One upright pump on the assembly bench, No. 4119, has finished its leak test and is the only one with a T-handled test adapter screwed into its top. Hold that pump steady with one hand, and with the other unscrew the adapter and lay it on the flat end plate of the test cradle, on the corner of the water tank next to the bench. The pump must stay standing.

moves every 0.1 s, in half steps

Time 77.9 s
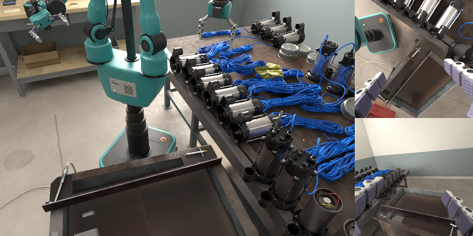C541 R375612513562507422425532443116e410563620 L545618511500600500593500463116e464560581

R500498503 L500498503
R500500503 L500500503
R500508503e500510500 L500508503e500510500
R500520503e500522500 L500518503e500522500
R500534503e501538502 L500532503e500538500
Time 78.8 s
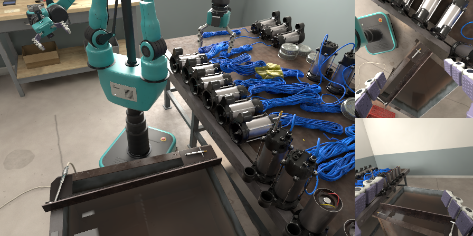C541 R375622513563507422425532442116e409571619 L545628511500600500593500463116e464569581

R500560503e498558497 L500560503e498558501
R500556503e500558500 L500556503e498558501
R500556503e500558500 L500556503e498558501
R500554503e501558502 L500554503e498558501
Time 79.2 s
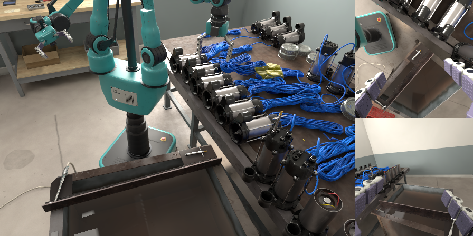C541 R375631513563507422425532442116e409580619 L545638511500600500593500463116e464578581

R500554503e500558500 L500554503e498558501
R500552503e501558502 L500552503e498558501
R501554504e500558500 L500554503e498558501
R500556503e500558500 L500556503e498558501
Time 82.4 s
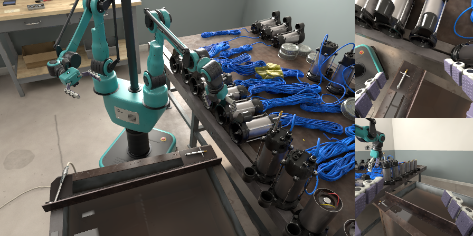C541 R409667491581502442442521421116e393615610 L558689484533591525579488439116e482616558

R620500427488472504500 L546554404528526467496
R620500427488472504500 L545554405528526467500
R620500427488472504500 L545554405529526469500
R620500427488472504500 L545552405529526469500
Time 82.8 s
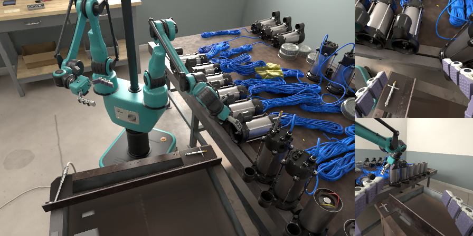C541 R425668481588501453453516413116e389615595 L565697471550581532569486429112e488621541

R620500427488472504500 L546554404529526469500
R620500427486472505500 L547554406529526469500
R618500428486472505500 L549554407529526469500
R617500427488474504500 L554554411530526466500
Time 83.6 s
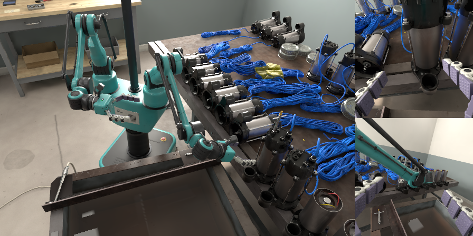C541 R461668457598501480480502402116e394625564 L581715441582546535542494410112e497646508

L561540468522518476500
L541526485514514485500
hold
R500496503 L507502500502504496500
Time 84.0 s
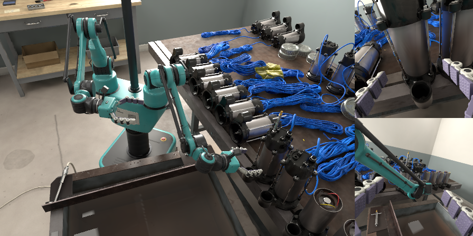C541 R467668454599502484484500401116e395626561 L590722436590532531533500406112e500655503

hold
hold
R500498503500498500500
hold
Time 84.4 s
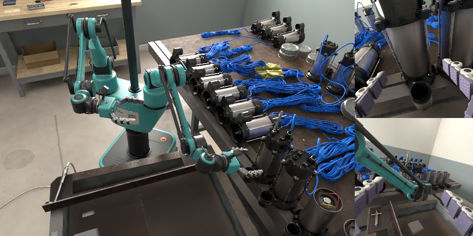C541 R467669454599502484484500401116e395627561 L591723435590531531532500405112e500655502

hold
L500496503
hold
hold
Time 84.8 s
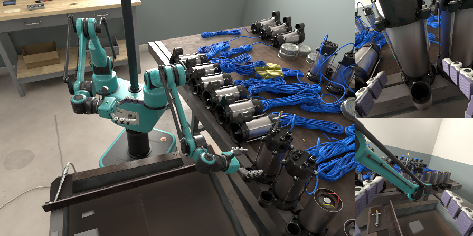C541 R467669454599502485485500401116e395627560 L591723435590531531532500405112e500655502

R498494504 L500494503
R496492505 L501492504
hold
hold
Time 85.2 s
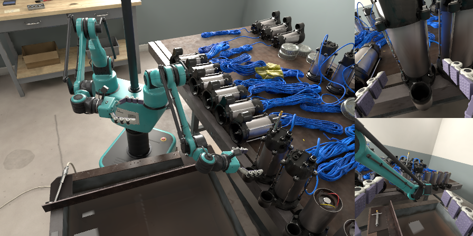C541 R467668454599502485485500401116e395626561 L591722436590531531532500405112e500655503

hold
hold
L508502507
R500496503 L521508512
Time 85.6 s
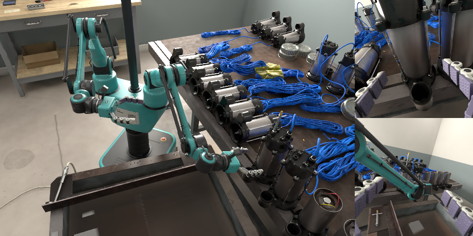C541 R467668454599502485485500401116e395626561 L591722436590531531532500405112e501655503

L545522521
L563532528
L576538533
L580538535500502500500
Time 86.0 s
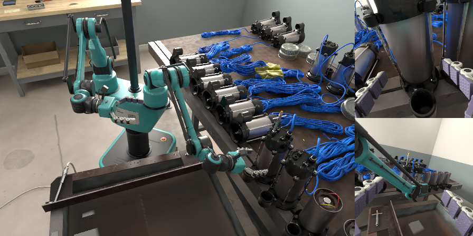C541 R467668454599502485485500401116e395626561 L600727439590531531533500405112e505658503

L578534532
L573528528
L563524526
L551518519
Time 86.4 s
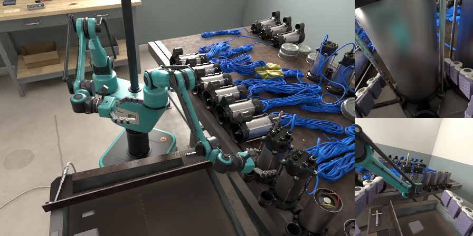C541 R467668454599502485485500401116e395626561 L611733443590531530532500405112e511662503

L533510515
hold
hold
L501496504499500498468
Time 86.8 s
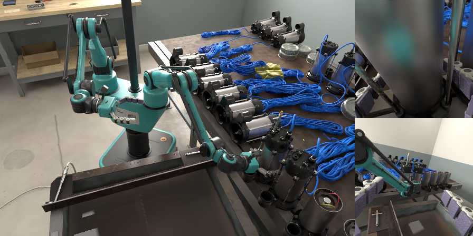C541 R467668454599502485485500401116e395626561 L616734445590531530532500405112e513663503

L500496503
hold
hold
hold
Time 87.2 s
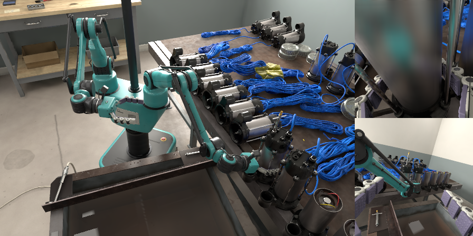C541 R467668454599502485485500401116e395626561 L616734444591530530531500405095e513663503

hold
hold
hold
L495494511
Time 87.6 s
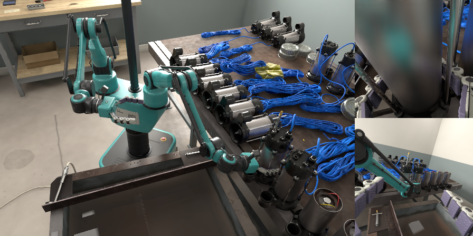C541 R467668454599502485485500401116e395626561 L616734444591530529531500405094e513663503

L491492519
L481490531
L469490545
L456490562
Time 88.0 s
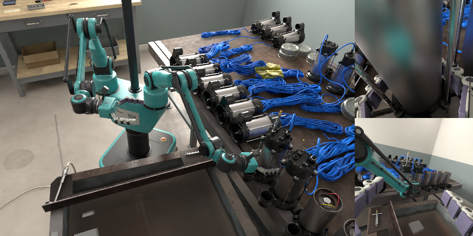C541 R467668454599502485485500401116e395626561 L615735446591530529531500405095e513661504

L447488573
L444488579
L445486577500498500500
L449486572
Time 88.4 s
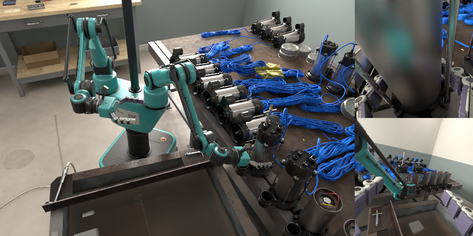C541 R467668454599502485485500401116e395626561 L608735455591531529530500405095e510654508

L451488565
L460488554
L469490542
L478490528
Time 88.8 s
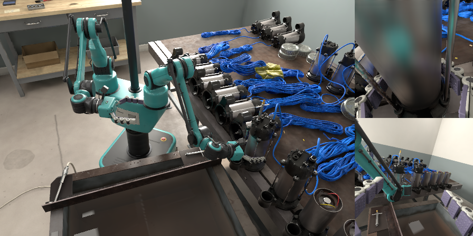C541 R467668454599502485485500401116e395626561 L602735463590531529531500405095e508649510

hold
L489488515
hold
hold
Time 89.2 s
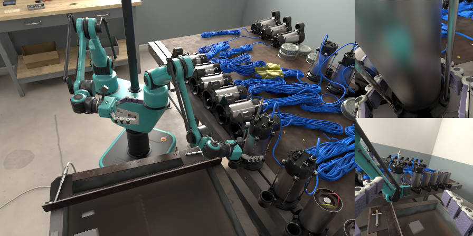C541 R467668454599502485485500401116e395626561 L601735464590531530531500405095e508649511

hold
L489488508
L484488509500498500513
hold
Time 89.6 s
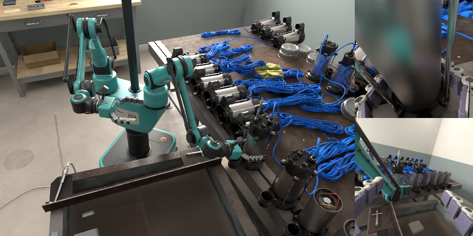C541 R467668454599502485485500401116e395626561 L601735464590531530531500405095e507648511

hold
L490492503
L496498498
L486494495
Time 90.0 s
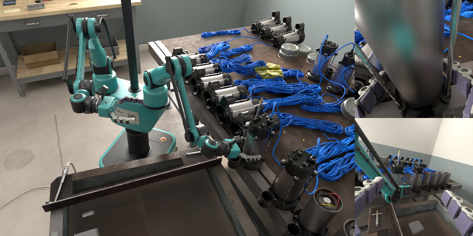C541 R466668454599501485485500401116e395626561 L599734465590531530532500405108e507648511

L470484492
L440468482
L417458474499502498500
L412456471497514492500
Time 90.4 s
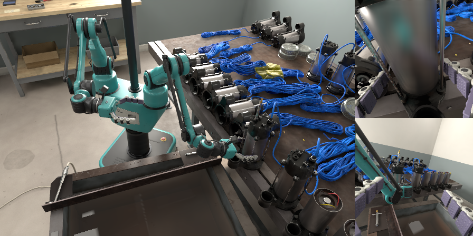C541 R467668454599502485485500401116e395627561 L592731462590531530532500405108e503645511

L424460474493526488500
L439462481490538483500
L451462484489544481497
L453460487489546481497
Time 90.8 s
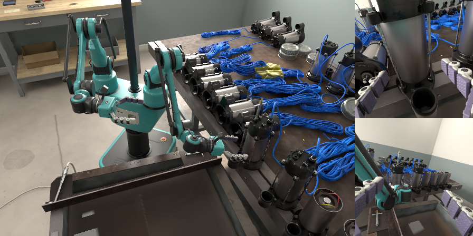C541 R467668454599502485485500401116e395627561 L582726459595526517519495402108e496640514

L456456488490548480486
L456452490490548480500
R502496503 L460446492490548480486
R514498505 L463438497490548480500
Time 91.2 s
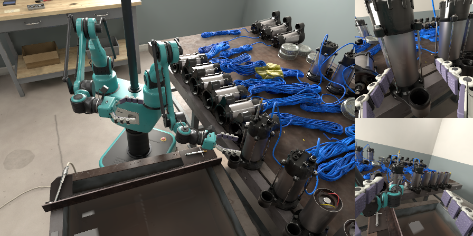C541 R467668454599502485485500401116e395627561 L575720457598516491492489401091e493634519

R536498508 L468430501492550479482
R568502512500500503500 L473422507492550479500
R600502518501500504500 L478414511495550479477
R627504521500500507500 L482408516497550480500
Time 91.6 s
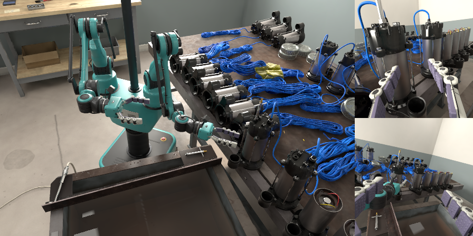C541 R475669455599502485485500401116e398627561 L570708457592504461462487408054e492628529

R641506523500500507500 L487402519503550480473
R647506524500500507500 L491396524507550482500
R647506524 L493394528511548485473
R633504522501500504500 L498402531515544489500
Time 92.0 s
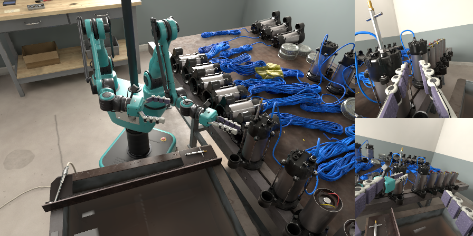C541 R498670458599506485485500401116e405628561 L569693459579497438438494421016e489619548

R617504521501500504500 L501412532517538493500
R606504519501500504500 L504416532516534495493
R613504519501500504500 L509414536522534499500
R629504520502500506500 L516410543528534504500
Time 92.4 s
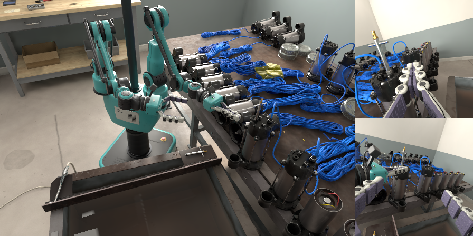C541 R514671460599508486486500401116e412630560 L569682463566500425425502434000e477615569

R641504523500500507500 L521410549534534510500
R647506524500500507500 L527412557533532515500
R649506524500500507500 L529416560534532520500
R651506523 L531420559534530522500
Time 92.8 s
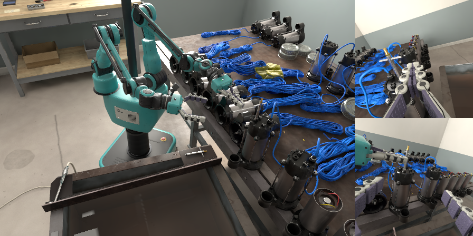C541 R538673463598512486486500401116e421634558 L573668471549521415413508452000e461616580

R651506523500500507500 L529428556533528525500
R647506524 L525434551532524526500
R633506522501500504500 L520448540524520522500
R611504520501500504500 L514460529517514517500
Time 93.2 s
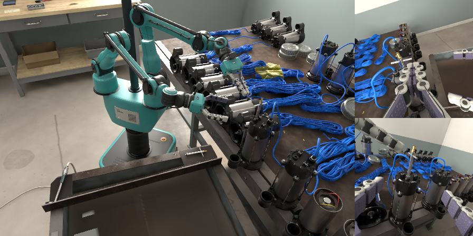C541 R562674466598516487487500401116e432643555 L578658479533542415406503465000e461616578

R575502514 L509476518510508510500
R541498509
L499492506501502502500
hold
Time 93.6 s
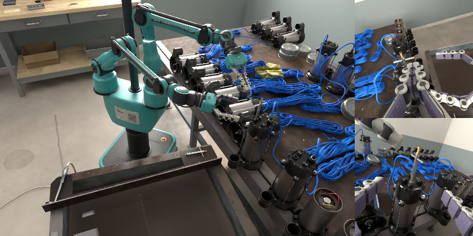C541 R571675468598517487487500401116e438647554 L579655481527547416405500469000e463615576

hold
hold
R507508502499500498500 L500500500
R518522501499498496500 L502502496
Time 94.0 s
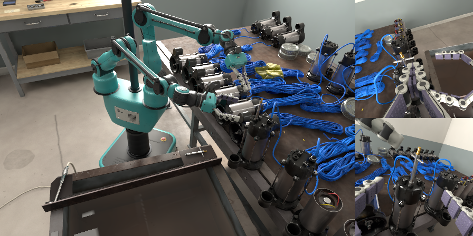C541 R571675468598517487487500401116e438648554 L579655481527547416405500469000e463615576

R537544500498498491500 L505510486
R553562498498498487500 L509516479
R566568496498498487500 L510520473
R572566494498500487500 L510522470
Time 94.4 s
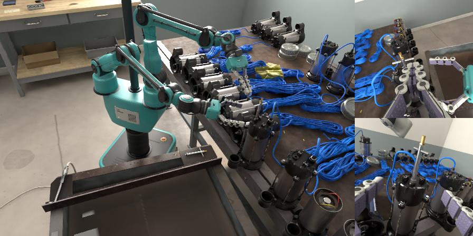C541 R579684467599511488488500401116e443657551 L580658478527547416405500469000e466615575

R575552494499500488500 L510524470
R576538496 L510524470
R569526496 L510520473
R558518497499500496500 L507516480
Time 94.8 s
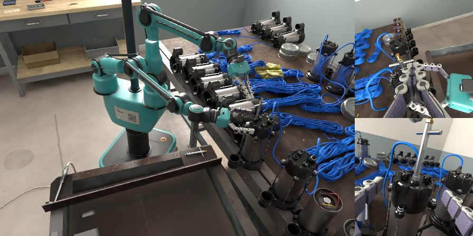C541 R591691465599507488488500401116e451674547 L582662473527547416405500469000e470614574

R537510500 L503510488
hold
hold
R500496503500500500464
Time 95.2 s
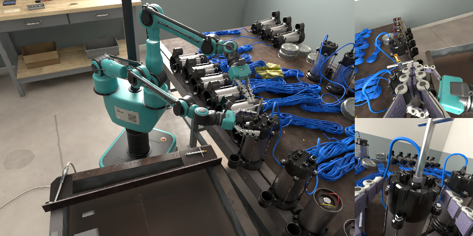C541 R596693465599505488488500401116e454684546 L582664471527547416405500469000e472614573

hold
hold
hold
L500496503
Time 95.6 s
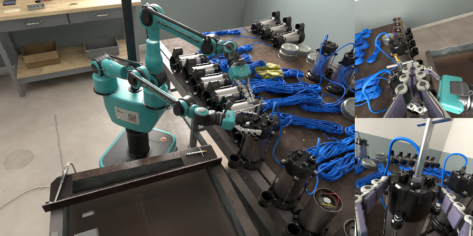C541 R596693465599505488488500401100e454685546 L582664471527547416405500469000e472614573

hold
hold
hold
L502496496
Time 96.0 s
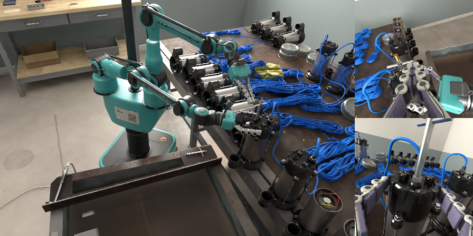C541 R596693465599505488488500401100e454685546 L582664471527547416405500469000e472614573

L505496489
L507496480
L508496474
L510496470
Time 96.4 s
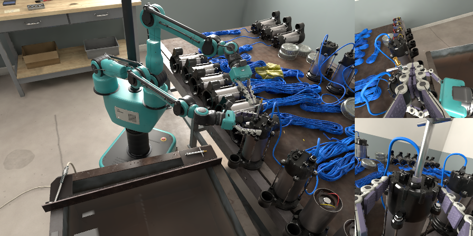C541 R596693465599505488488500401100e454685546 L584664468527547416405500469000e474614572

L511496467
L513496463
L515498459
L512498469
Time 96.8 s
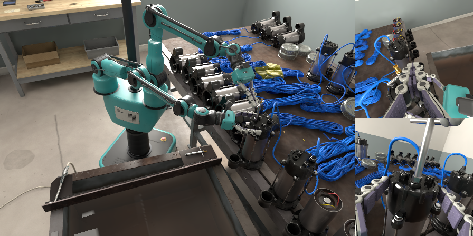C541 R596693465599505488488500401100e454686546 L585663463527547416405500469000e477614570

L505498484
hold
hold
L500496503
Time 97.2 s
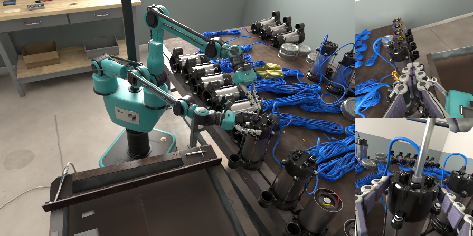C541 R596693465599505488488500401100e454685546 L586664460527547416405500469000e479615569

hold
L499494508
L490478534500502500500
L487462567
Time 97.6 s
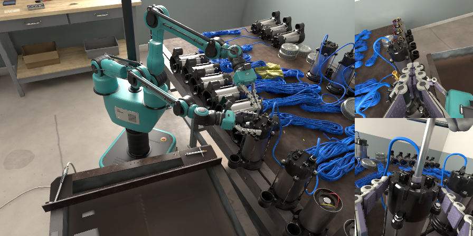C541 R596693465599505488488500401100e454685546 L586663461527547416405500469000e478615569

L509458593500504500500
L542466601
L583486583499504498500
L604502558
